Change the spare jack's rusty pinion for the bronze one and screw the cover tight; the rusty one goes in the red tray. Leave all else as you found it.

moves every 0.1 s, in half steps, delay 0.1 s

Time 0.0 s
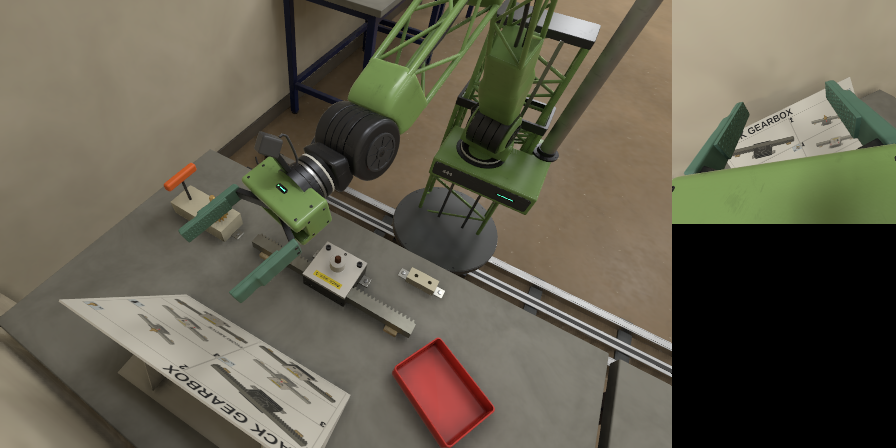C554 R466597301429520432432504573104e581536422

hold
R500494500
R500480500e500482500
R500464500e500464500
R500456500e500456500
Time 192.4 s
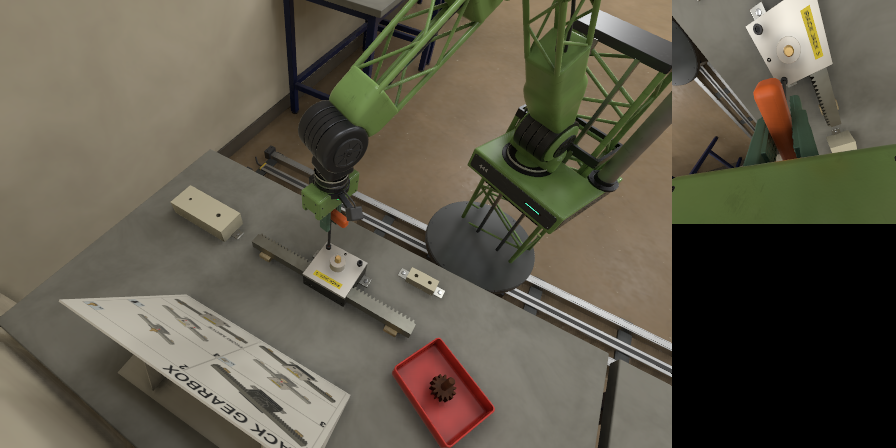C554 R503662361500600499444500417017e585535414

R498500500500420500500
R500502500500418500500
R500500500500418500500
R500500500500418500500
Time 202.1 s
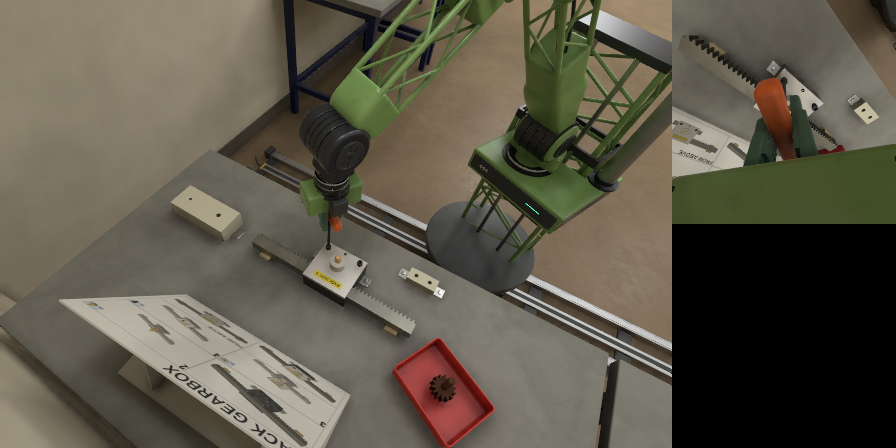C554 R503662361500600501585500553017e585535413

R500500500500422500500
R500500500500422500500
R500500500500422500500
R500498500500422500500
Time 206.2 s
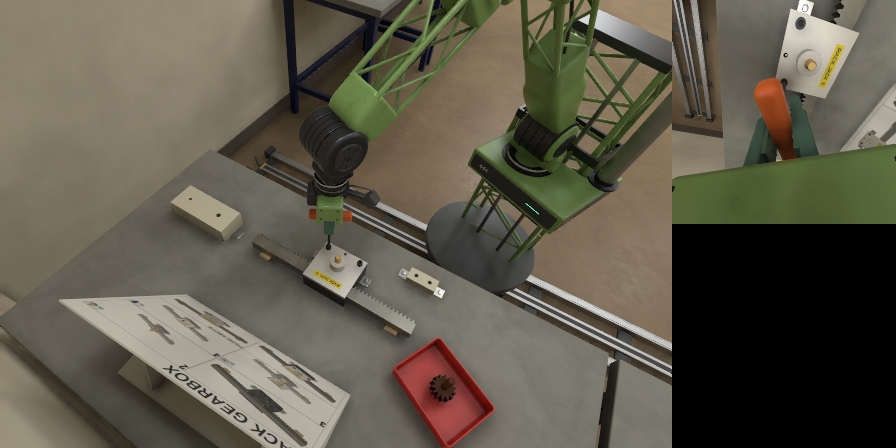C554 R503664361501600500481500402017e583536413

R500502502500580500500
R500502502500580500500
R500502500500580500500
R500502500500580500500
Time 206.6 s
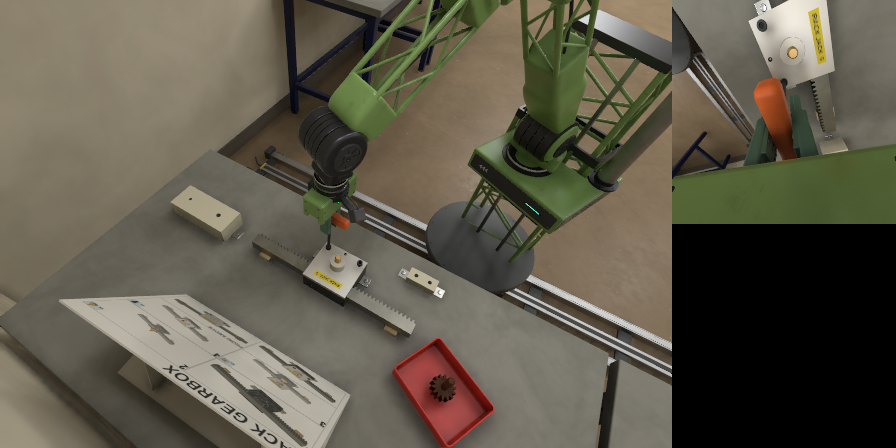C554 R503664361500600499428499431017e584536413

R500502500502580500500
R500502500500580500500
R500502500500578500500
R500502500500574500500
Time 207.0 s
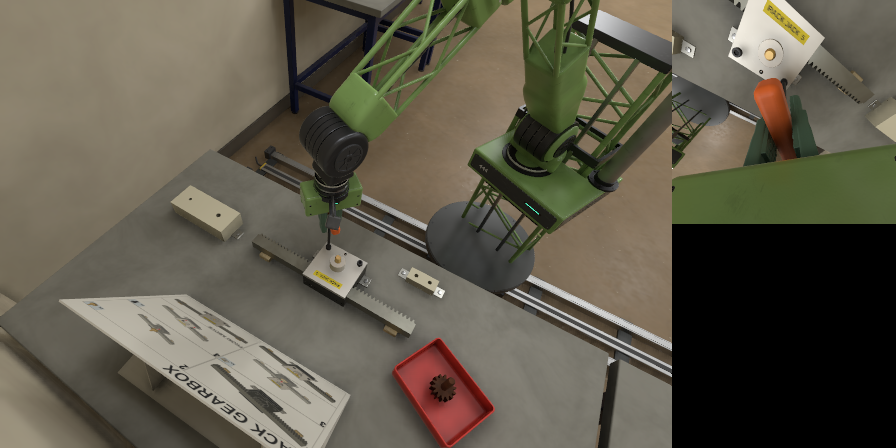C554 R503664361500600499401500485017e584536413

R500502500500562500500
R500500500500544500500
R500492500500516500500
R500484500500486500500
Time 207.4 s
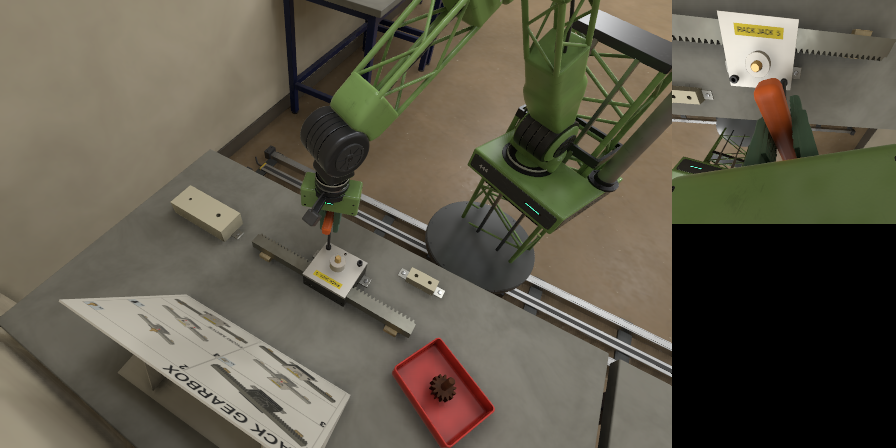C554 R503664361500600499403500525017e584536413

R500486500500454500500
R500496500500430500500
R500502500500422500500
R500498502500422500500
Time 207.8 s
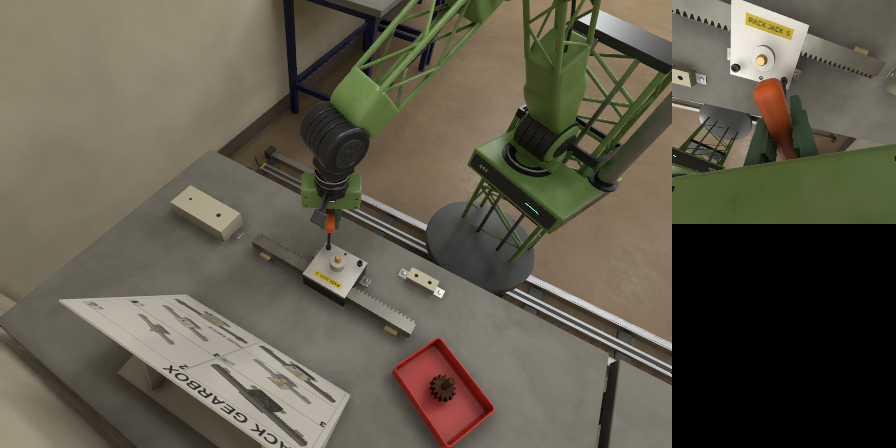C554 R503662361500600499401500486017e585535414

R500500500500422500500
R500500500500422500500
R500500500500422500500
R498500500500420500500
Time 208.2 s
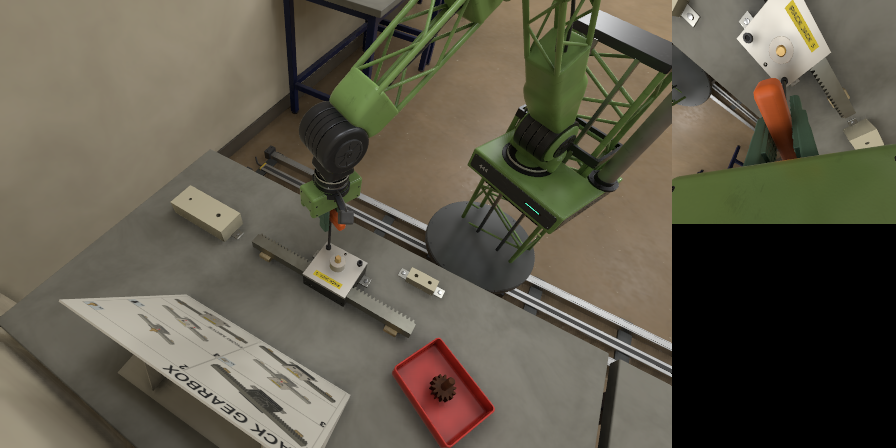C554 R503662361500600499421500438017e585535414

R498500499500420500500
R500500500500420500500
R500500500500418500500
R500500500500418500500
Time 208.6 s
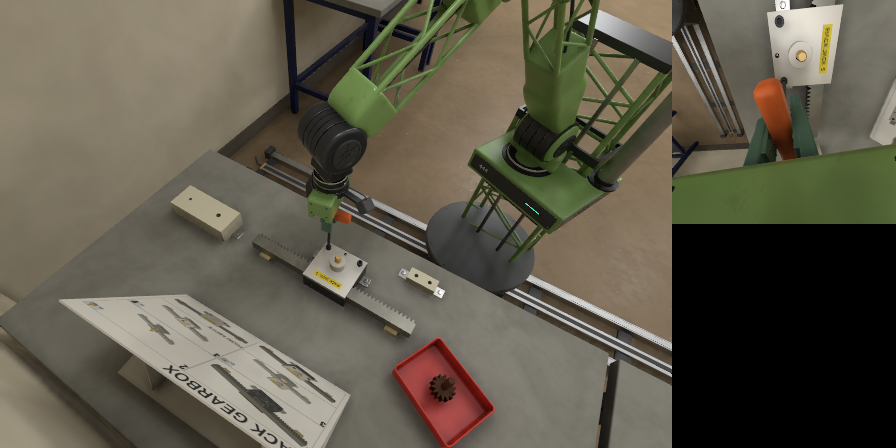C554 R503662361501600499479500402017e584535414

R500500500500418500500
R500500500500418500500
R500500500500418500500
R500500498500418500500
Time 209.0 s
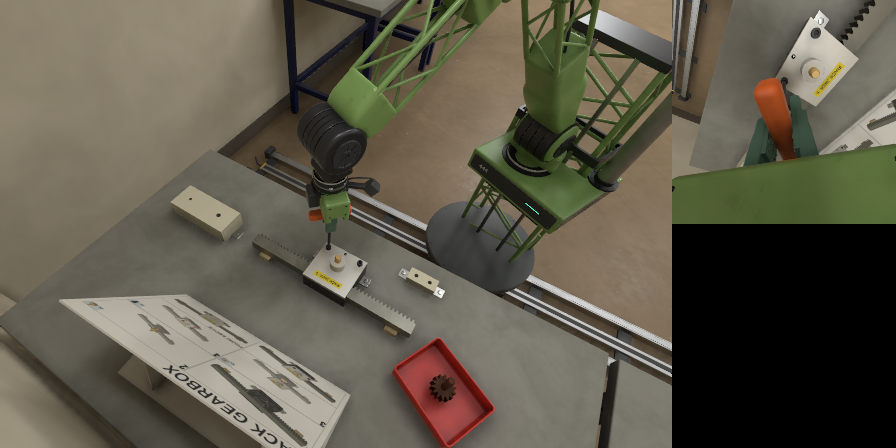C554 R503662361501600500541499409017e584536413

R500498498500420500500
R500500500500420500500
R502500500500418500500
R502498500500418500500
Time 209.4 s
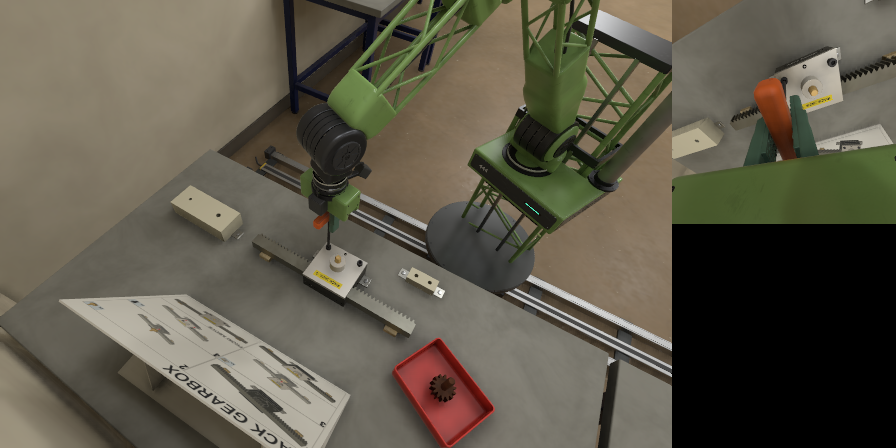C554 R503662361501600500582499443017e584536413

R500498500500418500500
R500500500500418500500
R500500500500418500500
R500500500498420500500
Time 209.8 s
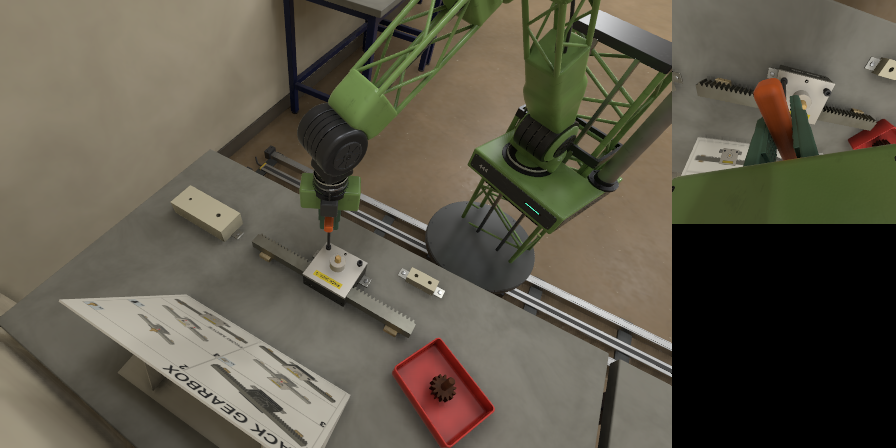C554 R503662361501600501599499510017e584536413

R500500500498420500500
R500500500500422502500
R502500500500422502500
R502500500500422500500
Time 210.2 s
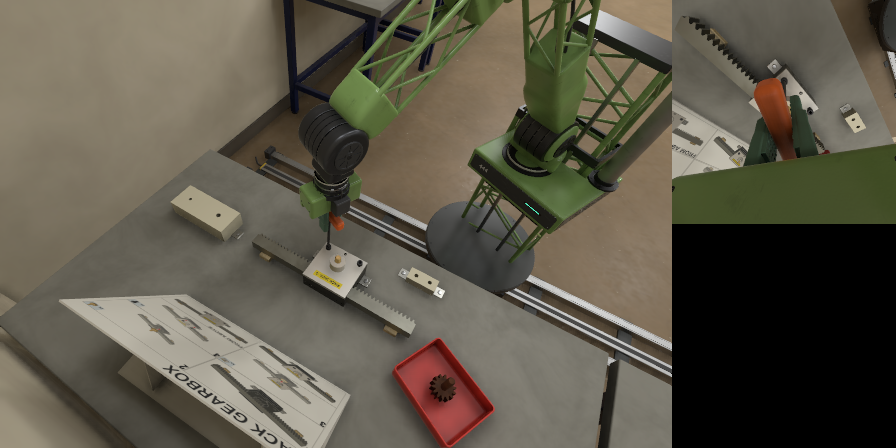C554 R503662361499600501576500565017e585535413

R500500500500422500500
R500500500500420500500
R500498500500420500500
R500500500500422500500
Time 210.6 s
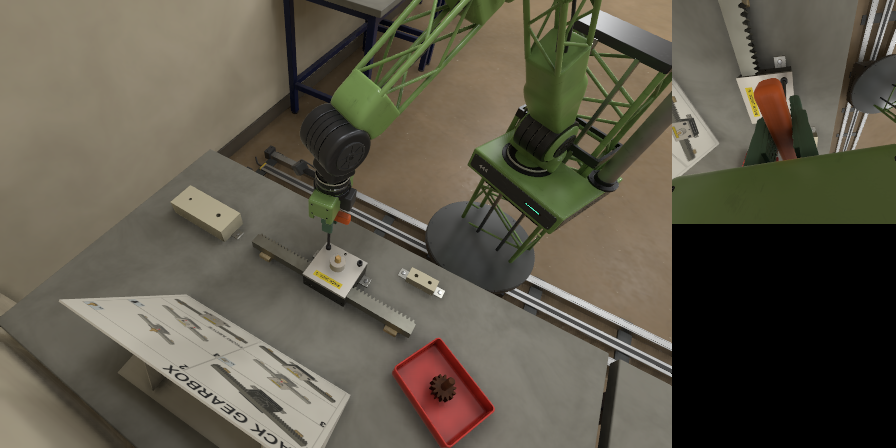C554 R503662361499600500525500597017e585535413

R500500502500422500500
R500500502500422500500
R500504500500446500500
R500510500500478500500
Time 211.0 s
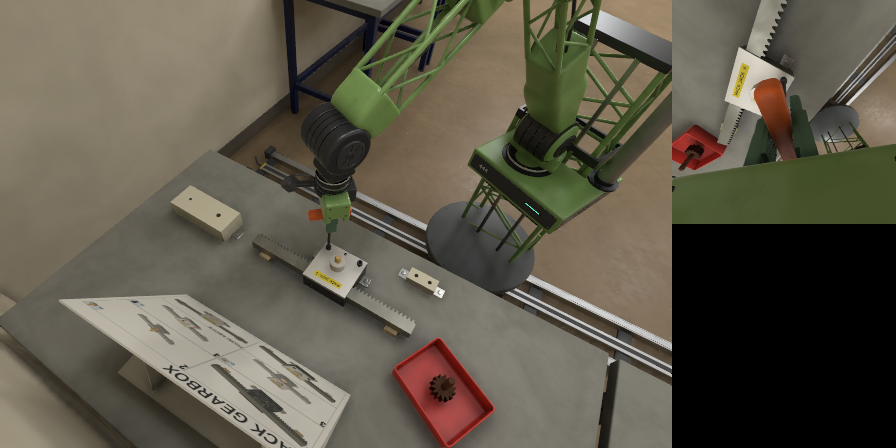C554 R503662361499600500468500595017e585535413

R500512500
R500508500
R500504500
hold
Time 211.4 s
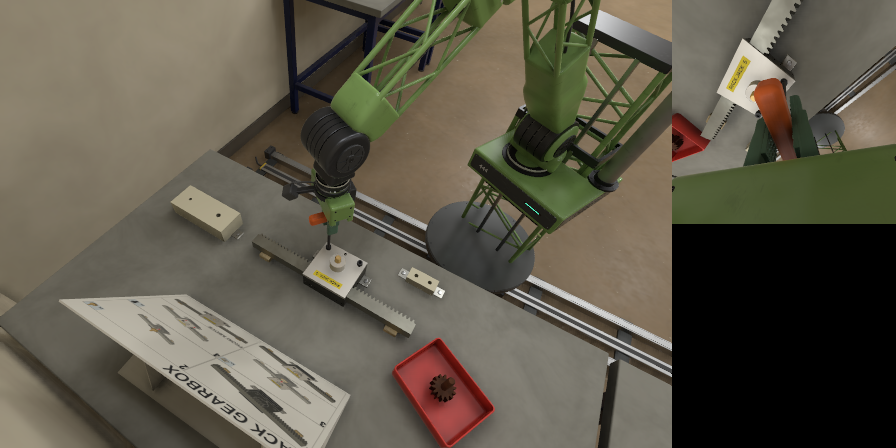C554 R503664361499600500464500593017e584536413

hold
R500502500500534500500
R500502500500568500500
R500502500500580500500
R500502500500580500500
